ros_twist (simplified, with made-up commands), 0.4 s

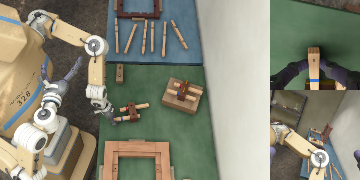R 293 0 608, -25 96 -10, 90 27 34, 126, tips 0 -74 146, 0 74 147. L 437 115 28, 27 11 -96, -50 86 -5, 11, tips 0 13 145, 0 -15 146. Base. Camera 713 -541 1495, -13 50 -85, 95 30 3

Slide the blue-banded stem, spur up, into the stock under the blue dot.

right_twist: {linear: {x: 0.000, y: 0.000, z: 0.000}, angular: {x: 0.00, y: 0.00, z: 0.00}}
right_gripper: {position: 0.126}
right_thumb: {thumb_x: 0.000, thumb_y: 0.000, thumb_z: 0.000}
right_index: {index_x: 0.000, index_y: 0.000, index_z: 0.000}
left_twist: {linear: {x: 0.001, y: -0.002, z: -0.001}, angular: {x: 0.00, y: 0.00, z: 0.00}}
left_gripper: {position: 0.018}
left_thumb: {thumb_x: 0.000, thumb_y: 0.035, thumb_z: 0.011}
left_index: {index_x: 0.000, index_y: -0.055, index_z: 0.021}
cmd_vel: {linear: {x: 0.000, y: 0.000}, angular: {z: 0.000}}
